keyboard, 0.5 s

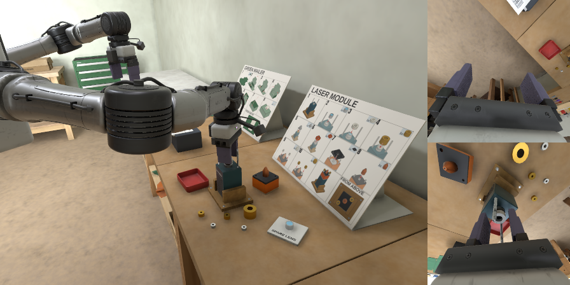R 19 354 707, 0 100 0, -41 0 -91, 37. L -324 165 999, 0 100 0, 77 0 -63, 94. Base. Camera 495, -2 40 91, 100 6 0

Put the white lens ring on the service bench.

R> f5 x17
